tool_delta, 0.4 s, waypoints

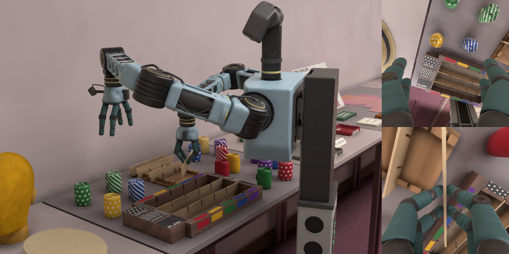R -23 613 1849, -1 100 2, 98 2 -20, 0, tips 19 -8 131, 19 6 131, -19 7 130, -19 -8 130. L -246 419 1610, 0 100 0, 33 0 95, 112, tips 19 66 131, 19 -66 131, -19 -66 131, -19 66 131. Base. Camera 1536, 0 25 97, 100 2 0

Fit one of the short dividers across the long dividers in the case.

R417599498502502408501t500515493i500477486m500481489r500519490 L500500500500500500500 B500500500
